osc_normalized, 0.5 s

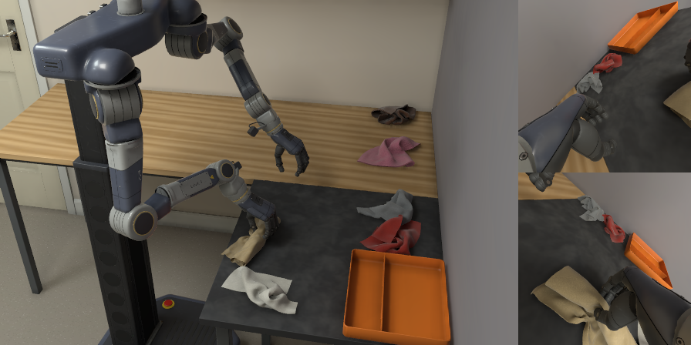R 360 33 42, 2 1 -100, 99 15 2, 20, tips 15 26 124, 21 61 126, 4 60 126, -12 55 121, -28 58 109. L 380 272 112, 2 0 -100, -99 14 -2, 40, tips 15 -20 124, 21 -75 125, 4 -75 125, -12 -75 122, -28 -77 109. Base. Camera 761 -1295 1129, -25 81 -54, 96 29 -1

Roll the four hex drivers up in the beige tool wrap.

[0.080, 0.003, 0.072, -0.001, -0.009, 0.075, 0.71, -0.005, 0.017, 0.001, 0.000, -0.011, 0.000, 0.000, -0.010, 0.000, 0.000, -0.012, 0.000, 0.004, -0.026, 0.000, 0.000, 0.000, 0.000, 0.000, 0.000, 0.000, 0.16, 0.000, 0.000, 0.000, 0.000, 0.000, 0.000, 0.000, 0.000, 0.000, 0.000, 0.000, 0.000, 0.000, 0.000, 0.000, 0.000, 0.000, 0.000]
